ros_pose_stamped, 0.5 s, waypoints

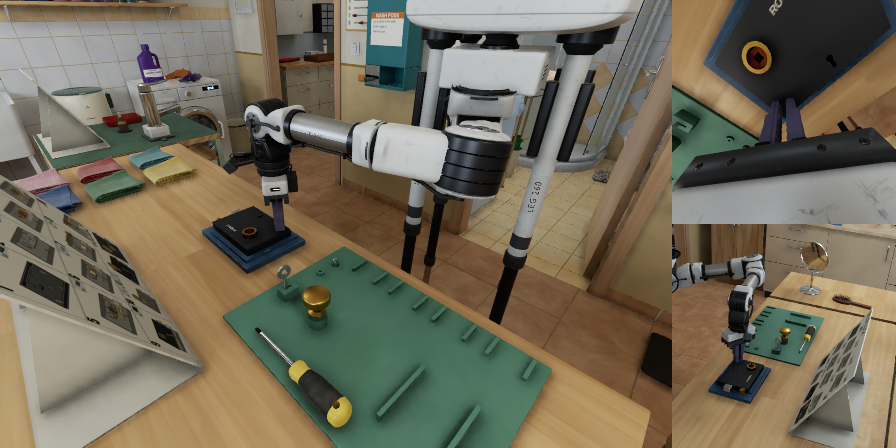R 603 -287 54, 0 1 -100, -71 -70 -1, 8. Base. Camera 1050 165 435, -70 -48 -52, -56 83 -1
pose: {position: {x: 0.6026, y: -0.2868, z: 0.0536}, orientation: {x: -0.922, y: 0.386, z: 0.000, w: 0.005}}
gripper: {position: 0.0081}
base: {forward: 0.0000, left: 0.0000, turn_left: 0.000}

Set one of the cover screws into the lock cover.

pose: {position: {x: 0.6028, y: -0.2882, z: 0.0538}, orientation: {x: -0.591, y: 0.806, z: 0.001, w: 0.002}}
gripper: {position: 0.0004}
base: {forward: -0.0001, left: 0.0001, turn_left: 0.000}
